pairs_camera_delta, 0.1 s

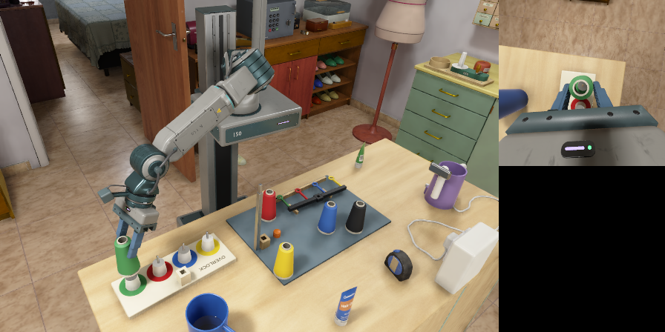R -298 196 890, -32 91 25, -74 -40 53, 43. Base. Camera 839, 3 -82 -58

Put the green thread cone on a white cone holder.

position x=+0 y=+9 z=+5 rotation rx=-0.3 ry=-0.2 rz=+0.2 grip=-8 | base forward=+0 left=+0 turn_left=+0.0
